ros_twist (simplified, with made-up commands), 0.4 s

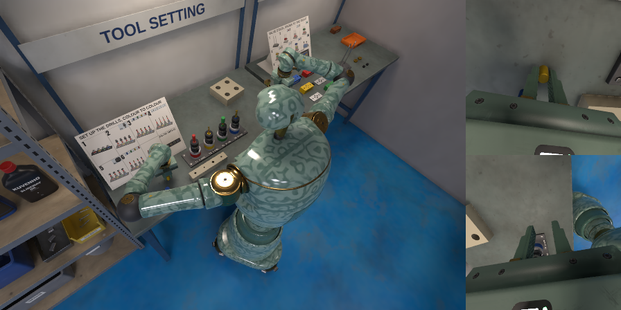R 352 -352 246, 0 -1 -100, -100 -2 0, 30. L 403 323 26, 0 1 -100, -16 -99 -1, 17. Base. Camera -184 490 1069, 39 -40 -83, -64 -76 7

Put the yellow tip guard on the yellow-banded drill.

right_twist: {linear: {x: 0.000, y: 0.000, z: 0.000}, angular: {x: 0.00, y: 0.00, z: 0.00}}
right_gripper: {position: 0.030}
left_twist: {linear: {x: -0.001, y: -0.002, z: 0.054}, angular: {x: 0.00, y: 0.00, z: 0.00}}
left_gripper: {position: 0.000}
cmd_vel: {linear: {x: 0.000, y: 0.000}, angular: {z: 0.000}}
